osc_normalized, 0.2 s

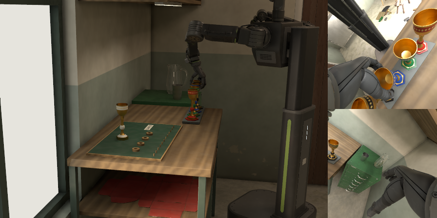R 441 -341 1184, 0 0 -100, 97 26 0, 81, tips 13 -10 103, 18 89 104, 3 90 105, -11 90 102, -24 88 86. L 489 137 942, 33 10 -94, 90 26 35, 56, tips 13 -5 105, 20 -73 105, 5 -74 105, -8 -36 48, -18 -34 43. Base. Camera -1011 2184 1394, 63 -74 -23, -76 -65 1

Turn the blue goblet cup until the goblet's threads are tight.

[0.000, 0.000, 0.000, 0.000, 0.000, 0.000, -1.00, 0.000, 0.000, 0.000, 0.000, 0.000, 0.000, 0.000, 0.000, 0.000, 0.000, 0.000, 0.000, 0.000, 0.000, 0.000, -0.001, 0.005, -0.002, 0.011, -0.005, 0.701, -0.62, 0.003, 0.025, 0.000, 0.002, -0.023, 0.000, 0.000, -0.024, 0.000, -0.004, 0.002, 0.018, -0.003, -0.002, 0.014, 0.000, 0.000, 0.000]
